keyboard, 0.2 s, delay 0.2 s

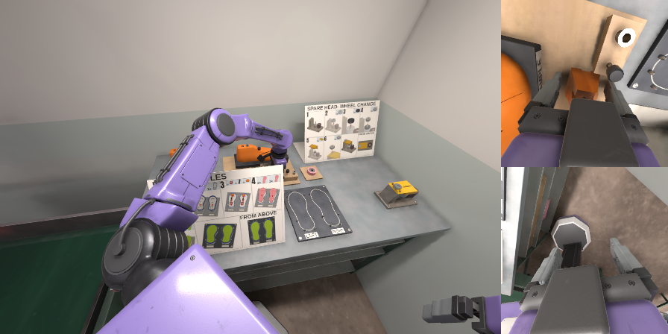R 377 416 -10, 0 100 0, 75 0 -66, 94. L 126 616 564, 0 100 0, 20 0 -98, 83. Base. Head 41 45. Camera 647, 0 71 70, 100 0 0

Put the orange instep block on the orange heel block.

L> f1 w1
